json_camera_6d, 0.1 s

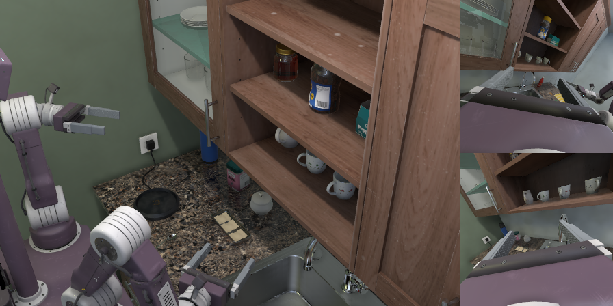R -4 257 1343, 45 -46 76, 89 24 -38, 110. L -354 -90 1586, 98 13 -12, -17 43 -89, 110. Camera 1446, -3 -82 -57
{"right": {"position": [-0.004, 0.257, 1.343], "rotation": [0.009, -0.851, -0.525, 0.892, 0.245, -0.381], "gripper": 0.110}, "left": {"position": [-0.354, -0.090, 1.586], "rotation": [0.065, -0.892, -0.447, -0.166, 0.432, -0.887], "gripper": 0.110}}

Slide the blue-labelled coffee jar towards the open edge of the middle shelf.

{"right": {"position": [-0.005, 0.241, 1.333], "rotation": [0.009, -0.851, -0.526, 0.892, 0.245, -0.381], "gripper": 0.110}, "left": {"position": [-0.354, -0.106, 1.575], "rotation": [0.064, -0.893, -0.446, -0.166, 0.431, -0.887], "gripper": 0.110}}
